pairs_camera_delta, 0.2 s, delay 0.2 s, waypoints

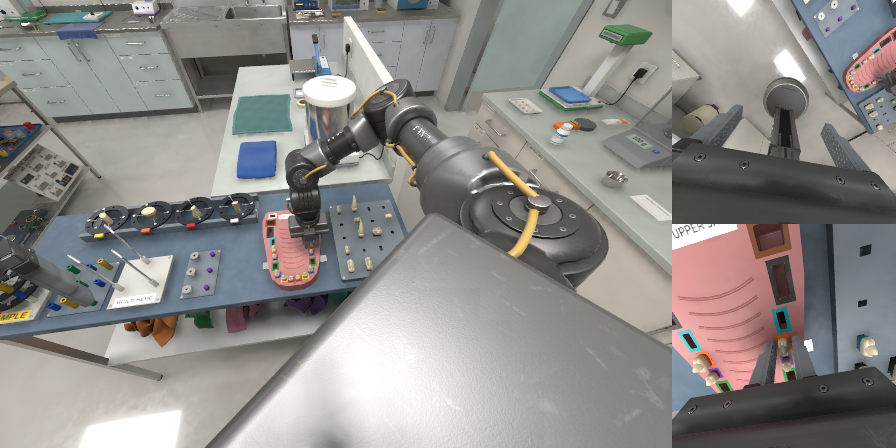R -78 63 806, 0 62 78, 99 -11 9, 23. L -310 108 238, 0 62 78, 69 -57 45, 110. Base. Head -47 52. Camera 716, 0 -62 -78

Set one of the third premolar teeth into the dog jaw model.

R: position x=+0 y=-19 z=-24 rotation rx=-0.2 ry=-0.2 rz=-0.4 | L: position x=+0 y=+0 z=+0 | base forward=+0 left=+0 turn_left=+0.0
